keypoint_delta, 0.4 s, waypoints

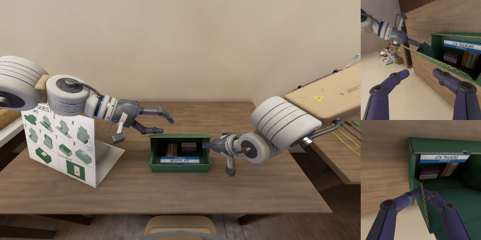R 116 416 275, -25 81 52, -97 -24 -10, 0, tips 0 -8 145, 0 6 146. L -51 279 261, 80 57 17, -59 81 5, 44, tips 0 31 146, 0 -30 147. Base. Head 0 44. Camera 557, 0 70 72, 100 0 0

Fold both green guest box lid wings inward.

R500501500501500500501500500t500514494i500479488 L518505494497502501502495500i500500500 B500500500
